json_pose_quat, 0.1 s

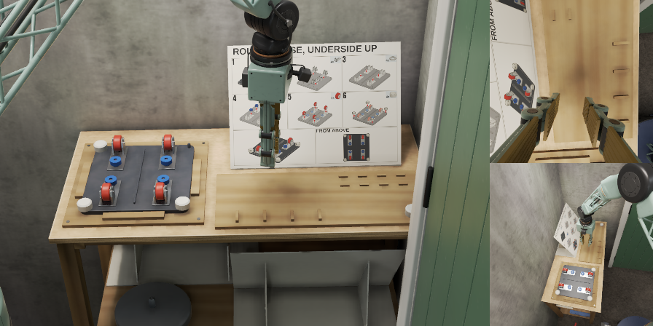R 583 -605 111, 0 1 -100, -98 20 0, 44. Base. Camera -916 -568 1145, 81 1 -58, 0 -100 -2
{"arm": {"position": [0.583, -0.605, 0.111], "rotation": [0.005, -0.634, 0.773, 0.005], "gripper": 0.044}, "base": [0.000, 0.000, 0.000]}

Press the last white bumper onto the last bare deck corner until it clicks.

{"arm": {"position": [0.565, -0.660, 0.110], "rotation": [0.000, -0.624, 0.782, -0.002]}}
